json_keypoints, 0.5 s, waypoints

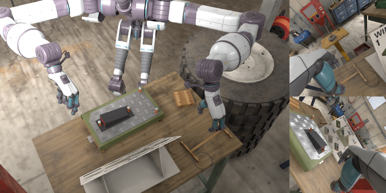R 753 -123 204, 29 -17 -94, 51 86 0, 46, tips 21 12 153, 21 103 155, 9 54 93. L 706 506 205, -13 -12 -98, -72 -67 17, 68, tips 22 -13 153, 33 -102 155, 9 -102 154. Base. Camera 1430 372 1255, -60 -12 -79, -19 98 0
{"right": {"points": [718.4, -102.0, 316.4, 736.5, -151.3, 203.6, 770.2, -94.4, 203.5], "thumb": [20.9, 12.4, 153.3], "index": [21.0, 103.3, 154.5], "middle": [8.7, 54.3, 92.7]}, "left": {"points": [721.5, 520.3, 323.5, 674.6, 476.4, 213.0, 738.2, 535.9, 197.7], "thumb": [21.5, -13.2, 153.0], "index": [33.4, -102.2, 154.6], "middle": [9.3, -101.9, 154.1]}, "base": [0.0, 0.0, 0.000]}

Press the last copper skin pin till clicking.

{"right": {"points": [725.9, -110.3, 312.3, 744.3, -159.7, 199.6, 778.1, -103.3, 199.5], "thumb": [21.0, 12.2, 153.2], "index": [21.0, 103.1, 154.5]}, "left": {"points": [722.7, 520.9, 322.4, 674.9, 477.0, 212.1, 738.6, 536.7, 196.4], "thumb": [20.8, -13.3, 153.0], "index": [33.4, -102.0, 154.6], "middle": [9.3, -101.6, 154.0]}, "base": [0.0, 0.1, 0.000]}
